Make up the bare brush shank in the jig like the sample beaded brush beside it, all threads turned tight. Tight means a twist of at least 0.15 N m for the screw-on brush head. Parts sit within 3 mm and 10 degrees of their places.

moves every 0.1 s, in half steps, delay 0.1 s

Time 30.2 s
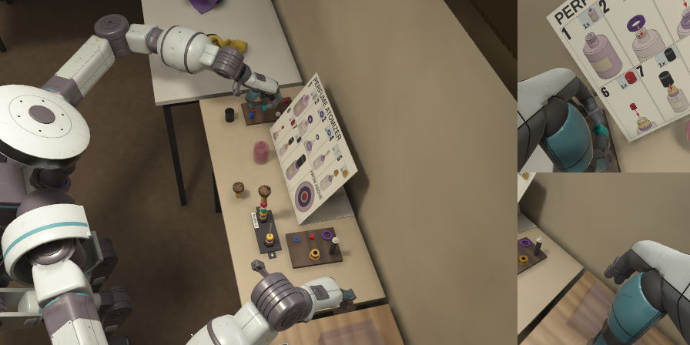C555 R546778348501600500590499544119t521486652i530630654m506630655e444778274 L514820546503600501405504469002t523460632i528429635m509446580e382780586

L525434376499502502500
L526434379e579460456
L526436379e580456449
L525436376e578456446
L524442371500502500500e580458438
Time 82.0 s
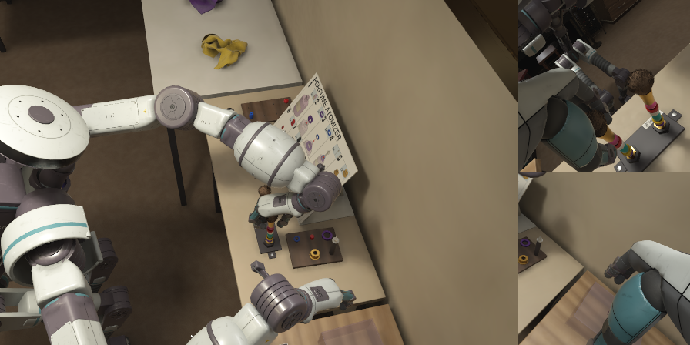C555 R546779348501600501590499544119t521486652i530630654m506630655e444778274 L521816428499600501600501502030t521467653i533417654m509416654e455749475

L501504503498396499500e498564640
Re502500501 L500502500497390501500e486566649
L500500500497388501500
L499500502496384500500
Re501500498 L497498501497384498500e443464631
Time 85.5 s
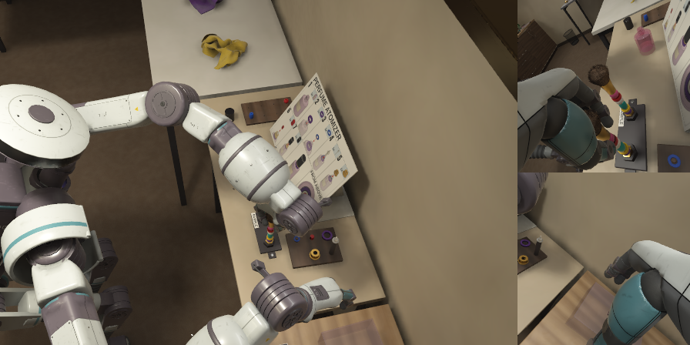C555 R546779348501600500590499544119t521486652i530630654m506630655e444778274 L522818428500600500569500427017t522461653i533423654m509425655e451739469

Lt500496500i500505500m500505500
L500500500500500500500t500501500i500505500m500499500
L500500500i500505500m500499500
Li500505500
L500500500500512500500t500493499i500502499m500504499e501502510
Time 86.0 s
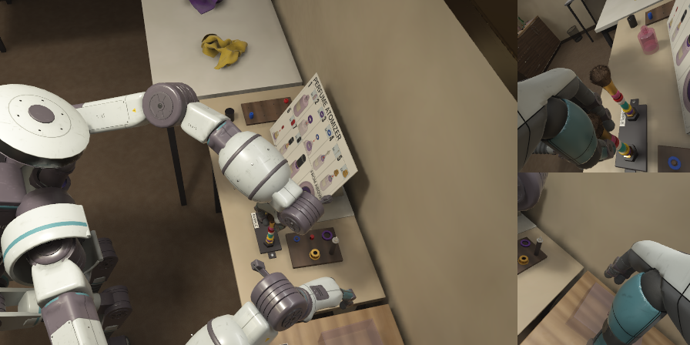C555 R546779348501600500590499544119t521486652i530630654m506630655e444778274 L522818429500600500569500428013t522462653i534430655m509427655e451737467

L500500500500530500500t501485496i499503498m499507497e504506525
L498502499500560500500t501488497e507512552
L498502499499590502500t500488497i499505498m500507497e509524584
L497502498499608502500t500488497i499507498m500508497e510542610
L498502499498614499500t499485495i498508497e508554622
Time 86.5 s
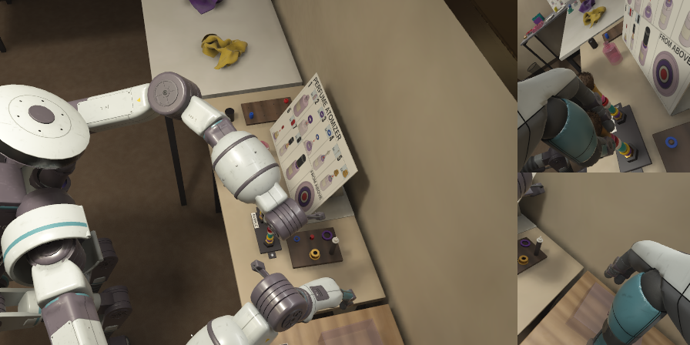C555 R546779348501600500590499544119t521486652i530630654m506630655e444778274 L522818428499600500527500404007t523457653i534430654m509429654e452739477

L498502499498616499500t499483494i498509497m499509496e500550620
L498502499498616499500t499481493i498509496m499510495e486532619
L498502499498616499500t499480493i498510496e478530621
L497502501497616501500e474542626
L498502503497616501500
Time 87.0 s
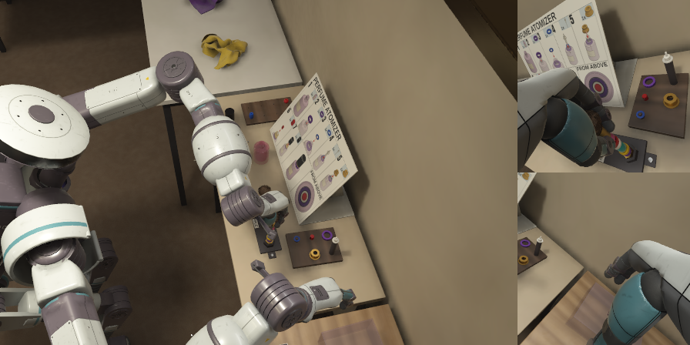C555 R545779348501600500590499544119t521486652i530630654m506630655e444778274 L521818428499600501432500427006t523457653i533431654m508430654e451750506

L498502503496616500500e457534623
L499502502496612500500
L498502503496604500500e459540594
Re502500501 L499502502496596500500
L501502503495588501500
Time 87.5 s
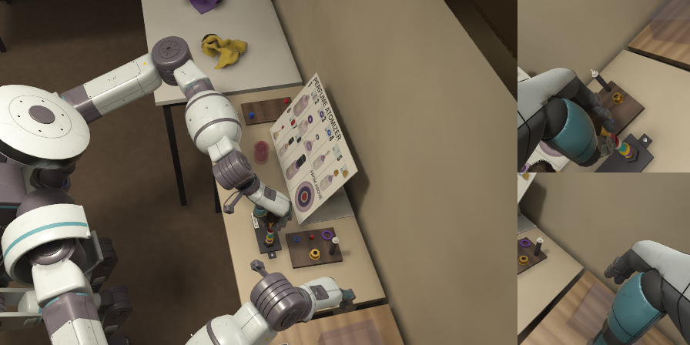C555 R545779348501600500590499544119t521486652i530630654m506630655e444779274 L521818429500600501401500515006t523457653i533431654m508430654e442759533

L501502503496582502500
L501504503496578502500
L502502501497576501500e501554510
L502502501496576502500t498481493e505540499
L503502499496578502500
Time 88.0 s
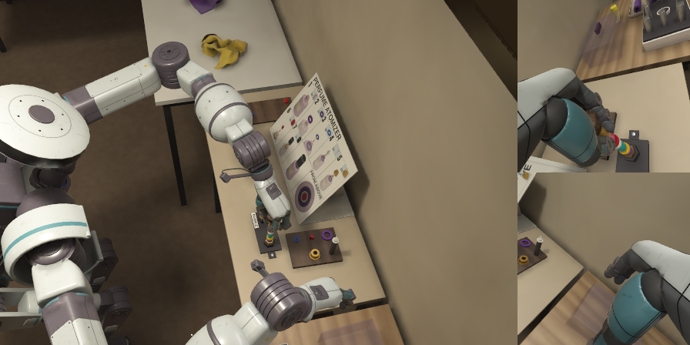C555 R546779348501600500590499544119t521486652i530630654m506630655e444778274 L521818429501600501435500576006t523457653i533431654m508430654e438771541

L503502499497582501500
L503502499499586502500e534552448
L503500499499590502500
L501500498501598503500e547524411
L501500498501604503500
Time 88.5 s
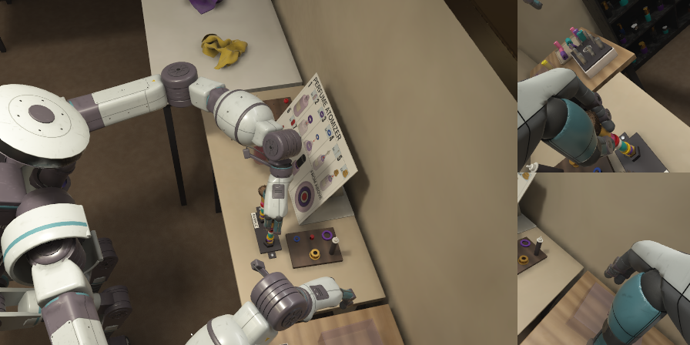C555 R546779348501600500590499544119t521486652i530630654m506630655e444778274 L522818430501600499504501600006t523457652i533431654m508430654e445783532

L502500497501606503500e549474383
L500502496501606503500e545440378
L502498497502608501500t497481493i498509496e537434371
L501498498502606501500
L500500496503594502500e519456386
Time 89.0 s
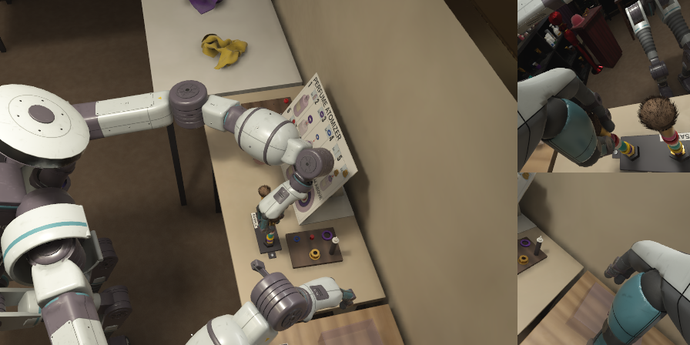C555 R545779348501600500590499544119t521486652i530630654m506630655e444778274 L522818430500600498583501556006t522457652i533431654m508429654e456777505

L499498497504580500500e508416406
L498498499504570500500t498482493i499508497e495388416
L499498502503562499500t499491497i499504499m500505498e489396422
L502498501503554499500t501500500i499500500m500501500e487420430
L502498501503538499500t500501500i500499500m500499500e490450453
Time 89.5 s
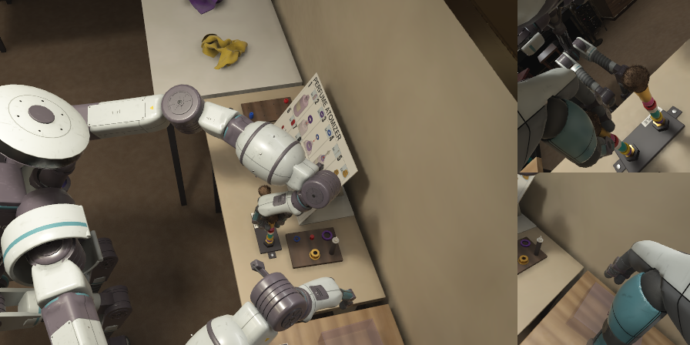C555 R545779348501600500590499544119t521486652i530630654m506630655e444778274 L522818429499600499600500493007t522457652i533431654m508429654e457758482

hold
L500498500500504500500t499500500i500500499m500499500
Lt499501500i500499500m500498500
Lt499505500i500494500m500493500
L500500500t499510500i500488501m500488500
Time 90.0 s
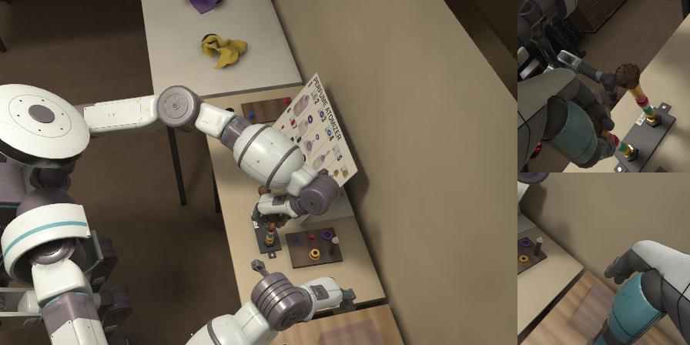C555 R546779348501600500590499544119t521486652i530630654m506630655e444778274 L522818429499600499598501481012t522460653i534428654m508427654e456751476

Lt499508500
Lt500503500m501495500
L500500500500498500500i500499500m501500500
L498502499501480498500e503516523
L497504498501456498500e504534549
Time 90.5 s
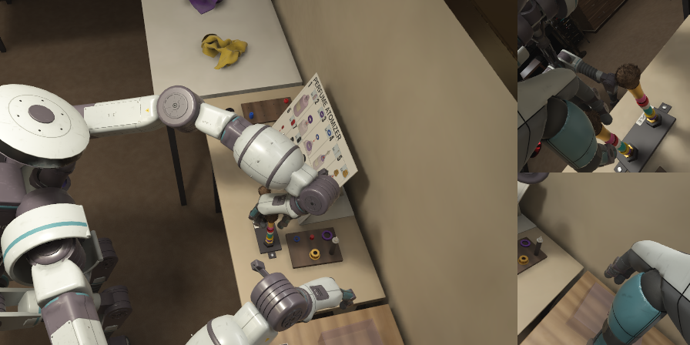C555 R546779348501600500590499544119t521486652i530630654m506630655e444778274 L522818429500600500598500482030t521467653i534417655m509416654e456752476

Re498502499 L496506500498430499500e506550577
L498502503498410499500
L500500504498398499500e491538615
L499498502497394501500
L499500502497392501500e471536634
